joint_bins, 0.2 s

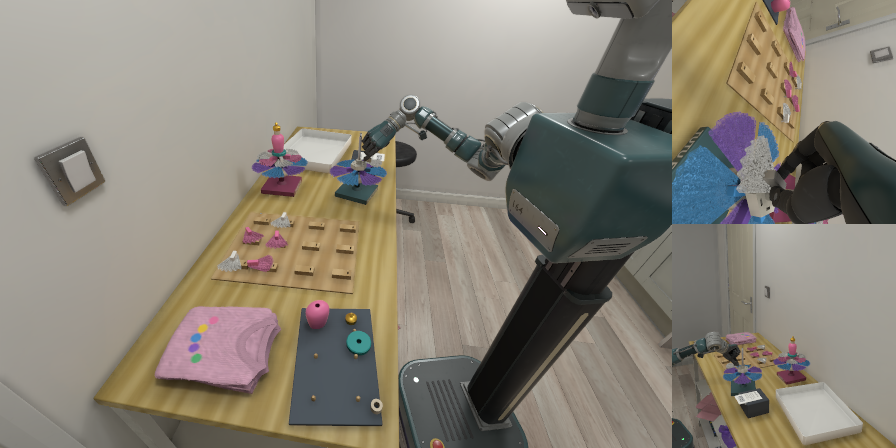R joints -37 44 71 97 96 -83 -99, 287 -590 162, 47 -30 -83, 59 81 4, 0, tips 14 37 124, 16 58 125, 7 44 65, -10 42 59, -21 41 53. Torso joints 705. Base. Camera 526 435 634, -10 -79 -60, -99 11 2

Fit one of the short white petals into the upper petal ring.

128 127 127 127 128 129 127 0 128 128 128 128 128 128 128 128 128 128 128 128 128 128 128 128 128 128 128
